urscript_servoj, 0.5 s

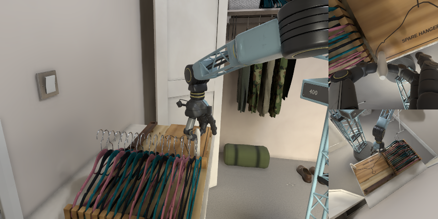R joints -30 79 -73 117 85 69 61, 578 -224 121, -4 -2 -100, -82 -57 5, 20, tips 0 -25 157, 30 95 177, 0 18 160, -30 95 176. Torso joints 635. Base. Camera 948 653 541, -23 -93 -30, -97 25 -1
servoj([-0.5200, 1.3865, -1.2704, 2.0380, 1.4903, 1.2043, 1.0623])
rq_move(221)
set_thumb([0.000, -0.025, 0.157])
set_index([0.030, 0.095, 0.177])
set_middle([0.000, 0.018, 0.160])
set_ring([-0.030, 0.095, 0.176])
set_torso([0.635])
set_base([0.000, 0.000, 0.0000])

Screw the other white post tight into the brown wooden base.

servoj([-0.5015, 1.3996, -1.2775, 2.0290, 1.4970, 1.2585, 1.8889])
rq_move(246)
set_thumb([0.000, -0.013, 0.152])
set_index([0.030, 0.094, 0.177])
set_middle([0.000, 0.000, 0.150])
set_ring([-0.030, 0.095, 0.177])
set_torso([0.634])
set_base([0.000, 0.000, -0.0001])
